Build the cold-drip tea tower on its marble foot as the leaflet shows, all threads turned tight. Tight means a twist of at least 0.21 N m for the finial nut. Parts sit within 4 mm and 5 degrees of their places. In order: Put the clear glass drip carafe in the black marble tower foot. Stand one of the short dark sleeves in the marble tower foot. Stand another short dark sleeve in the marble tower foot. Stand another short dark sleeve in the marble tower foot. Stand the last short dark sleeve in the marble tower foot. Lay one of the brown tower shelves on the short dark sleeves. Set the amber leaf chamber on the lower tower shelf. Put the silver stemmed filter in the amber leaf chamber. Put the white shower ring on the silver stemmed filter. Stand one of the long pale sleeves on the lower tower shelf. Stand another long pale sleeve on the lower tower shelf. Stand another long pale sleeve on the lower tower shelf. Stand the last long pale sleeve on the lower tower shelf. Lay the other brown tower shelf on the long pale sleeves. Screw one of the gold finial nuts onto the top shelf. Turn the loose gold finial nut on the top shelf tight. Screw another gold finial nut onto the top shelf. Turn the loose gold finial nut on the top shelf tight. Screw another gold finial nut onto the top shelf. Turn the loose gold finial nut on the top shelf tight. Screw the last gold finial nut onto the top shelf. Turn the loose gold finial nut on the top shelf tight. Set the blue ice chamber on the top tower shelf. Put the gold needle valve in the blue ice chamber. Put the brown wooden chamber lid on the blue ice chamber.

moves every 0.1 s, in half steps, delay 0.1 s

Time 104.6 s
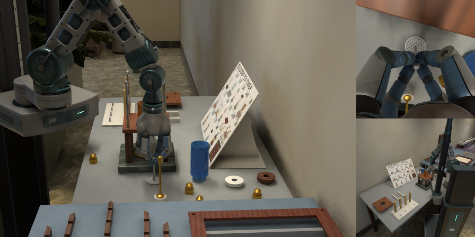C521 R484664596500600500590500456009t500487657i514500657m500515657r486500656e446538601

hold
hold
hold
R497478499
R498454497
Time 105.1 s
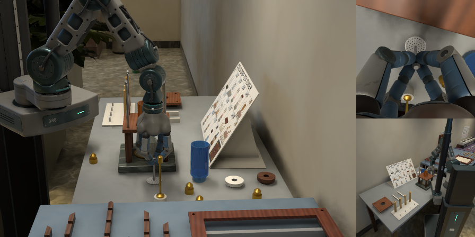C521 R484663596500600500590500456009t500487657i514500657m500515657r486500656e444537602

R499434487
R499424478500498500500m500485492r512500494e440476493
R498412476500496500500t500510494i486500492m500483490r514500492
R495400480500494500500t500511494i484500491m500481489r516500491
R493396488501494502500t500512494i483500491m500480489
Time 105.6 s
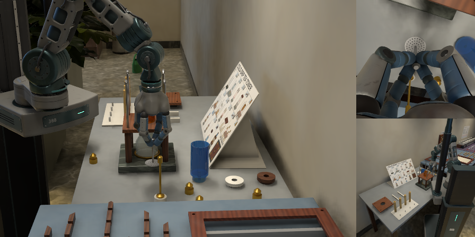C521 R483644591501600500591499458009t500487657i514500657m500515657r486500656e432531601

R491396496
R485400511501496502500
R482404529498494501500
R482414552498494501500
R484428572501496502500
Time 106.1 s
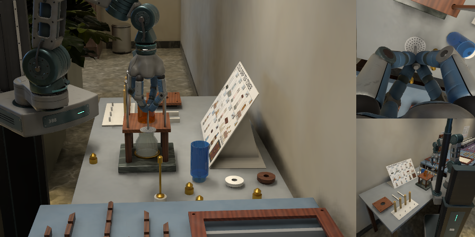C521 R479617594501600500592499462008t500487657i514500657m500514657r486500656e414526604

R486440584501496502500
R489448592501494502500
R492452595501494502500
R495458595501496502500
R497466587501496502500
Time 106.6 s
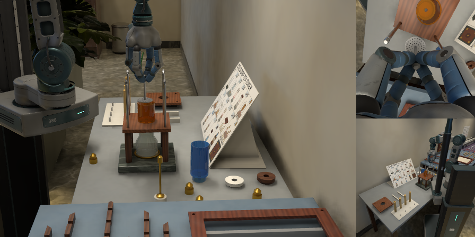C521 R476601619501600500594499466008t500487657i514500657m500514657r486500656e405525610

R500474576501496502500
R502488559501496502500
R500506544
R500528523
R500546507
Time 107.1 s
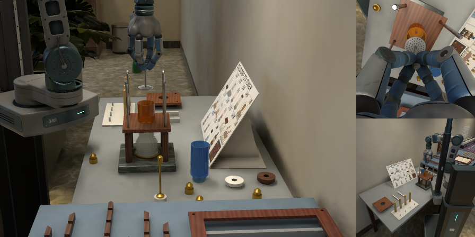C521 R476599633500600500595500469008t500487657i514500657m500514657r486500656e407526612

R500548500
R499538498
R500520500
hold
hold
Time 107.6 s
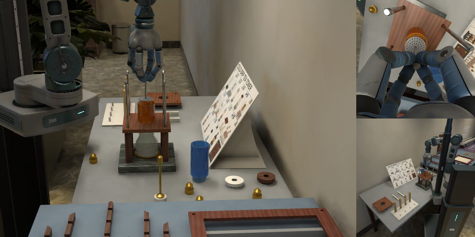C521 R476609634500600500595500468008t500487657i514500657m500514657r486500656e409525612

hold
R500500500
R500504500
R501508502m500480488r515501492
R501510502
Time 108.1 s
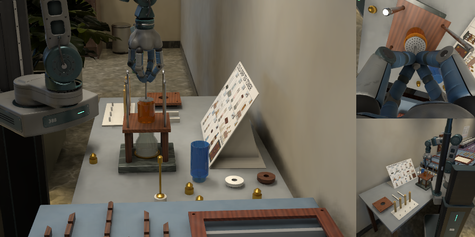C521 R476609634500600500595500468008t500487657i514500657m500514657r486500656e409525612

R500510500
R499510498
R499510498
R500510500
R500508500
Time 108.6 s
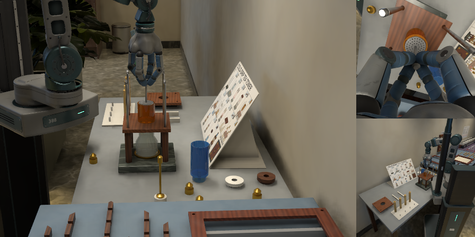C521 R476612634500600500595500468008t500487657i514500657m500514657r486500656e410525613

hold
hold
hold
R500520500
R500540500
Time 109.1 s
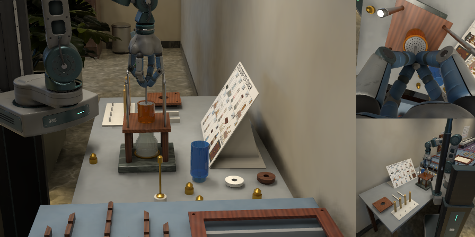C521 R476613634500600500595500468008t500487657i514500657m500514657r486500656e411525613

R499548498
R499546498
R497538499
R498528501
R500514500
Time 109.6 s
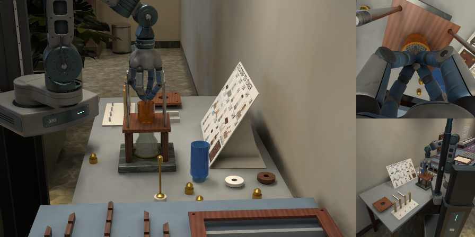C521 R476625634500600500595500468008t500487657i514500657m500514657r486500656e415525614

hold
hold
hold
Rt500506497i492500496m500489495r508500497
R500498500t500499500i499500500m500499500r501500500
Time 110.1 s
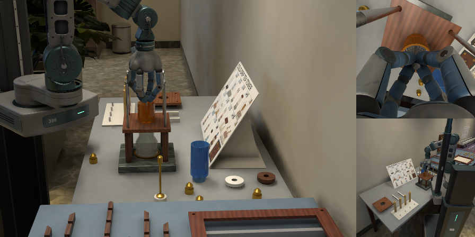C521 R476626634500600500595500468008t500487657i514500657m500514657r486500656e416525614

Rt500498500i502500500m500502500r498500500
Rt500496500i504500500m500504500r496500500
Rt500489499i511500499m500510499r489500499
Rt500487500i513500500m500513500r487500500
Rt500491500i509500500m500509500r491500500
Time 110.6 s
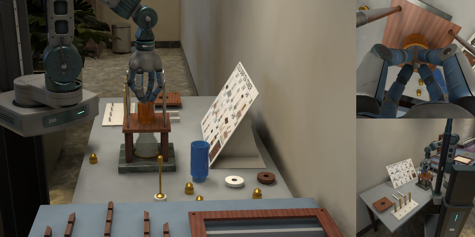C521 R476626634500600500595500468023t500479657i521500657m500521657r479500657e416525614

R500494500t500493501i507500501m500507501r493500501
R500474500t500485500i515500500m500515500r485500500
R500448500t500474500i526500500m500526500r474500500
R498422501t500476500i525500500m500525500r475500500
R500408500e470500485
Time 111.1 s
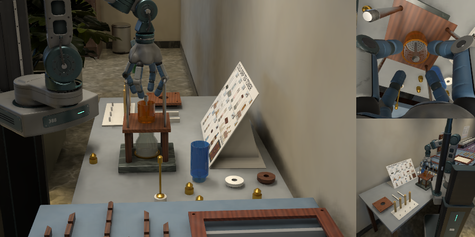C521 R476615634500600500595500468079t500450658i548500658m500548658r452500657e411525613

R500410500
R501422497
R508440493498498501500
R515458482498496501500
R531478461500494500500
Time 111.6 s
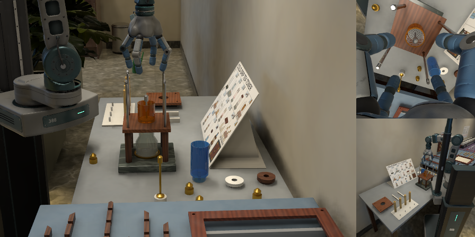C521 R477598633500600500595500470092t500445658i555500657m500556658r445500657e408525611

R548496444500490500500
R562514432500488500500
R568526426500486500500
R571536427500486500500
R571542431499488498500
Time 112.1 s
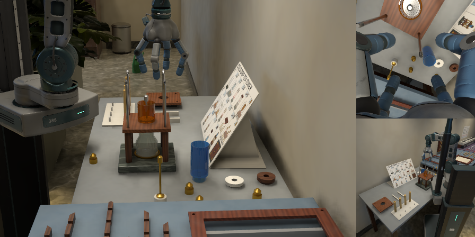C521 R493600614499600501598501481092t500445658i555500657m500556658r445500657e422526611

R571550435499488498500
R572554440499486498500
R572560444499486498500
R571566452498486497500
R570570457498488497500
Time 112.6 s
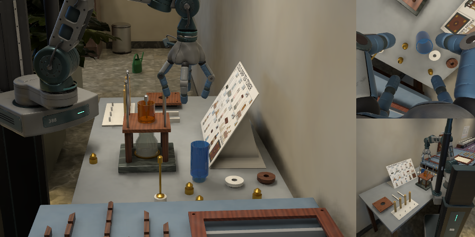C521 R510613600499600501600501492092t500445658i555500657m500556658r445500657e439531608

R570572462499488498500
R571576468499486498500
R572578472498486497500
R569580479498486497500
R566584482499486498500
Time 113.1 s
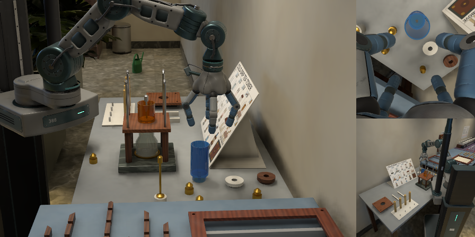C521 R528633591499600501600501504092t500445658i555500657m500556658r445500657e459545604

R565588488499486498500
R560590493499486498500
R555592498498486497500
R547590505498486497500
R534582510499488498500
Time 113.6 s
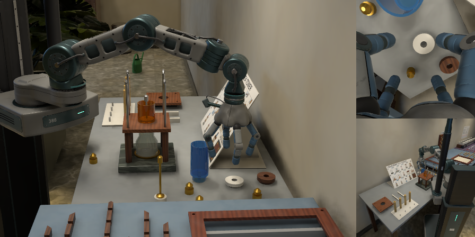C521 R544656588499600500599501517092t500445658i555500657m500556658r445500657e476567603

R520570514499490498500
R506552515
R498534513499496498500
R497516506
hold
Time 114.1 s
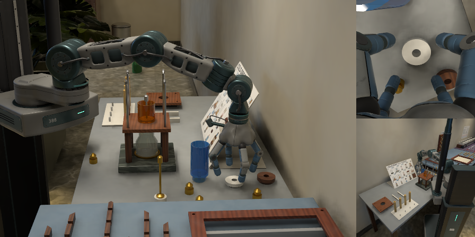C521 R547671591499600500597501524092t500445658i555500657m500556658r445500657e482579606

hold
R499520503t500502500i498500500m500498500r502500500
R500538504t500512500i488500500m500488500r512500500
R501542502
R500532500t500512500i488500500m500488500r512500500
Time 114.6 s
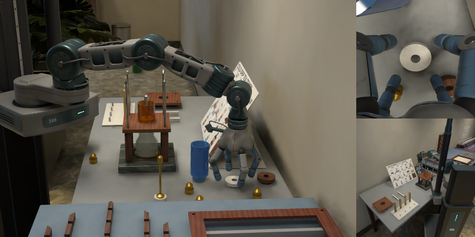C521 R547676592499600500597501524081t500451658i550500658m500550658r450500657e482582606

R500520500t500512500i488500500m500487500r512500500
Rt500501500i498500500m500497499r501500500
Rt500505499i492500499m500492498r507500499
Rt500510497i485500496m500485496r514500496
Rt500516495i478500493m500478493r523500493
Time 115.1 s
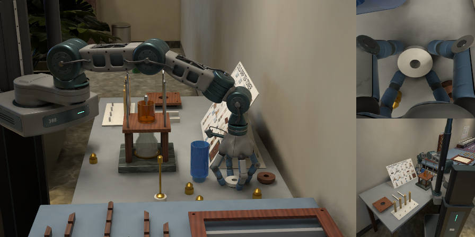C521 R547680592499600500597501524057t500462657i538500657m500537657r461500657e483585606

Ri481500493
Rr518500494
hold
hold
hold
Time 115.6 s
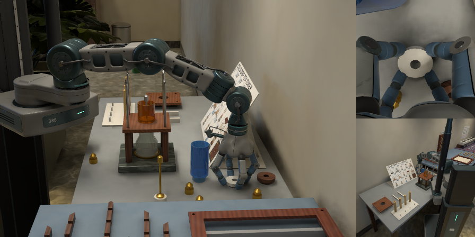C521 R547680592500600500597500524051t500465657i535500657m500535657r465500657e483585606

hold
R500474500
R497448499
R495422499500498500500e483448494
R490406499500496500500e474440492
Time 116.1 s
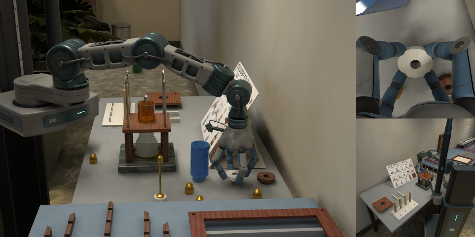C521 R547673592500600500597500524051t500465657i535500657m500535657r465500657e482581606

R481398499500496500500e471428494
R472396500500496500500
R466398501501494502500
R461398504501494502500
R455402510501494502500
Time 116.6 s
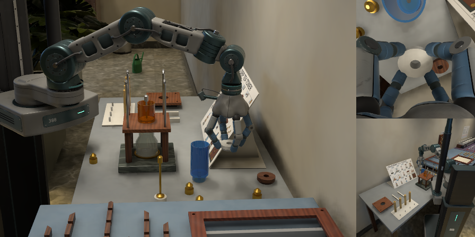C521 R540646592500600499596500528051t500465657i535500657m500535657r465500657e473562604

R451404515501494502500
R448406518501494502500
R444410523501494502500
R442414531
R438418536501496502500
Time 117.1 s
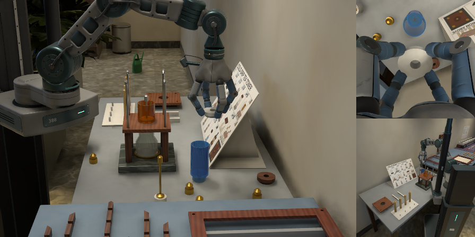C521 R527621597501600500594499533051t500465657i535500657m500535657r465500657e458544606

R435424543501494502500
R431430545501494502500
R427438549501494502500
R424446556501494502500
R421454560499494503500
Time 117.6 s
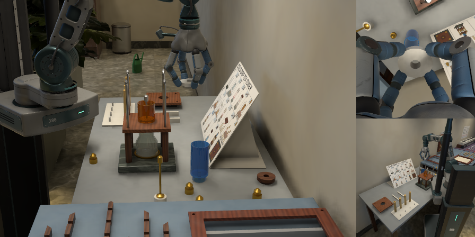C521 R509602609501600500592499538051t500465657i535500657m500535657r465500657e438531610

R420462561500494504500
R419472563502496503500
R417480564501496502500
R420492561501494502500
R426502557501494502500
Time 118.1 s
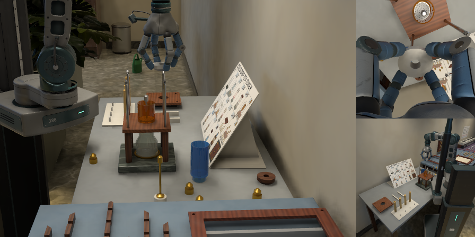C521 R487595625501600499591499542051t500465657i535500657m500535657r465500657e418525612

R443514545
R459526533501496502500
R479546519
R492562507
R498570501
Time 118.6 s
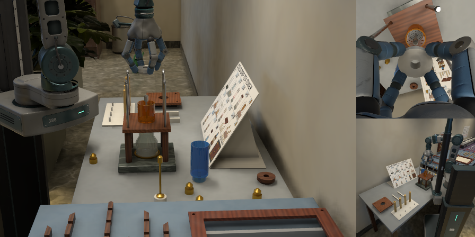C521 R476602634501600500589500545051t500465657i535500657m500535657r465500657e408525610

R500570500m501481493
R500556500
R499540498
R499520498
R500506500
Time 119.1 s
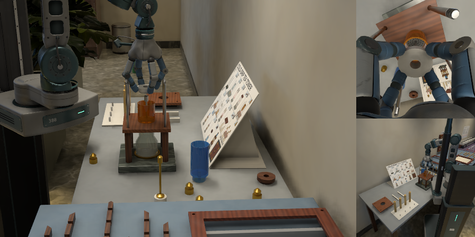C521 R476617633500600500589500545051t500465657i535500657m500535657r465500657e412525611

hold
hold
R500500500
R501504502
R501506502
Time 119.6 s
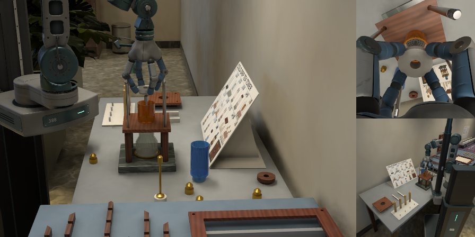C521 R476618634500600500589500545051t500465657i535500657m500535657r465500657e412525611

R500508500
R500510500
R498510501
R500510500
R500510500
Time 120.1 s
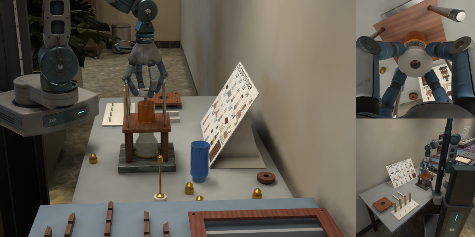C521 R476620634500600500589500545051t500465657i535500657m500535657r465500657e414525612

R499510498
R500510500
R500510500
R500512500
R500510500
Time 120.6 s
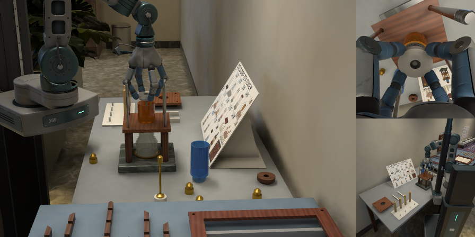C521 R476623634500600500589500545051t500465657i535500657m500535657r465500657e415525612

R500510500
R500510500
R500510500
R498510501
R498510501
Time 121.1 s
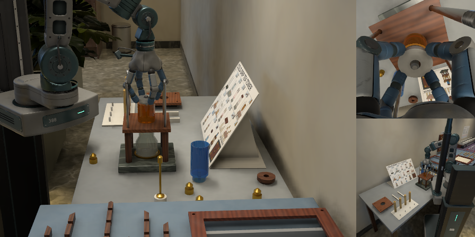C521 R476627634500600500589500545051t500465657i535500657m500535657r465500657e417525613

R500510500
R499510498
R499508498
hold
R500500500
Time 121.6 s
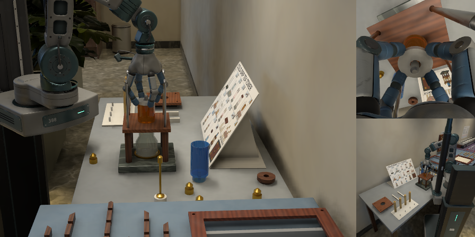C521 R476628634501600500589499545051t500465656i535500657m500535657r465500657e418525613

hold
hold
hold
hold
hold
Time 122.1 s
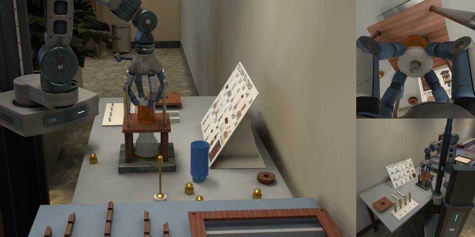C521 R476628634500600500589500545051t500465656i535500657m500535657r465500657e418525613

R500498500t500505498i491500497m501490496r509500497
Rt500499500i499500500m500499500r501500500
Rt500498500i502500500m500502500r498500500
Rt500496500i504500500m500504500r496500500
Rt500491500i511500500m500511500r490500500
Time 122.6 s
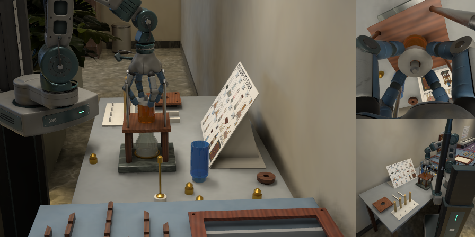C521 R476628634500600500589500545055t500462657i537500657m500536657r463500657e417525613

Rt500490500i511500500m500511500r490500500
Rt500493500i508500500m500508500
R500492500r497500500
R500476500t500500501
R499454498
